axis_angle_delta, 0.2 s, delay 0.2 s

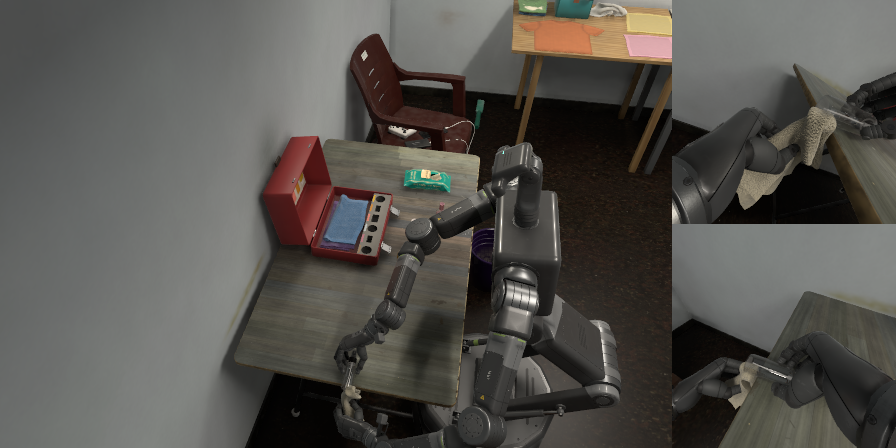R 468 319 752, -2 46 -89, 100 5 1, 27, tips 15 26 124, 23 68 126, 4 68 125, -12 60 122, -28 63 109. L 465 378 649, 29 -89 -36, -95 -30 -2, 1, tips 29 -43 121, 17 -62 126, 5 -56 125, -12 -53 122, -28 -55 109. Base. Camera 248 1167 2257, 19 -68 -71, -97 -23 -4

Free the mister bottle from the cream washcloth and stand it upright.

right position: -0.1 -0.1 -0.3; rotation: -0.43 0.73 0.53 0.6; gripper: 1.2; thumb: 0.2 4.0 -1.7; index: -0.3 -2.8 -1.1; middle: 0.1 -1.5 -0.5; ring: 0.0 0.1 0.0; little: 0.0 0.0 0.0
left position: -0.2 0.1 -0.9; rotation: 0.23 0.97 0.11 1.6; gripper: 0.0; thumb: -0.7 -3.2 -1.9; index: 0.3 2.7 -1.1; middle: 0.0 1.0 -0.5; ring: 0.0 0.0 0.0; little: 0.0 0.0 0.0
